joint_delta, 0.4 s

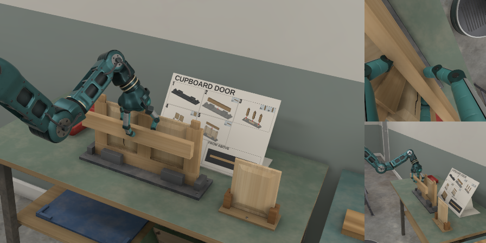R joints 6 33 86 -32 -93 -134, 572 -108 193, 0 0 -100, -49 87 1, 63, tips 0 -58 152, 4 2 148, -49 28 152. Torso joints 721. Base. Camera -536 -749 905, 82 35 -46, 43 -90 7

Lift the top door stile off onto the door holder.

R504423394501660589485t500504500i485491488m509494500 B500500500
